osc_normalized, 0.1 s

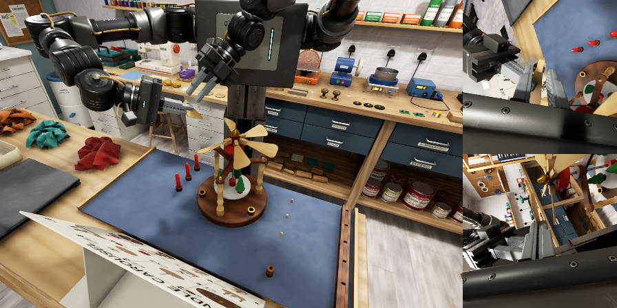R 443 -131 318, -33 89 -30, 16 -26 -95, 1. L 393 -123 339, 35 -61 -72, -36 62 -70, 22. Camera 990 40 587, -80 -8 -59, -12 99 3

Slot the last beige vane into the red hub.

[0.000, 0.000, 0.000, 0.000, 0.000, 0.000, 1.00, 0.016, -0.028, -0.030, 0.000, 0.000, 0.000, 0.60]
